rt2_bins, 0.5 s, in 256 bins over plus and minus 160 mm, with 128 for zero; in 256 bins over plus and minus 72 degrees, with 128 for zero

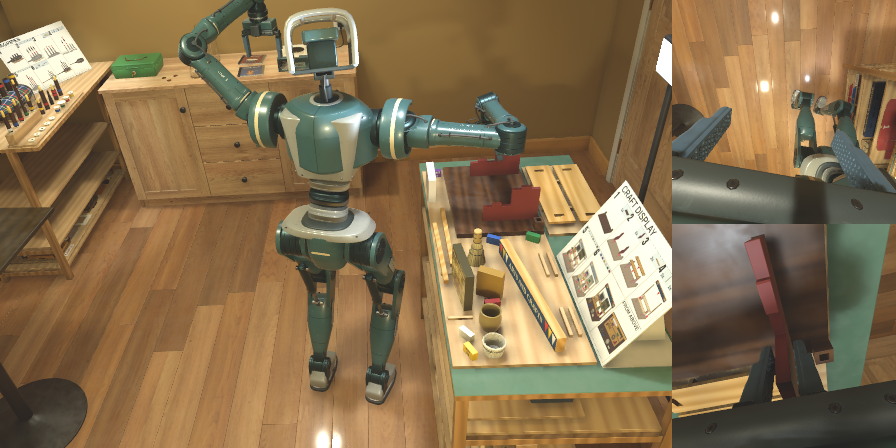R 355 -497 928, 7 -24 -97, 96 28 0, 22. L 332 334 1273, 0 0 -100, 0 -100 0, 110. Base. Camera -1511 -596 2014, 75 30 -59, 31 -95 -9

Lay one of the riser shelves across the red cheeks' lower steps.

0 124 139 171 128 127 127 205 128 128 128 128 128 128 0 128 128 128
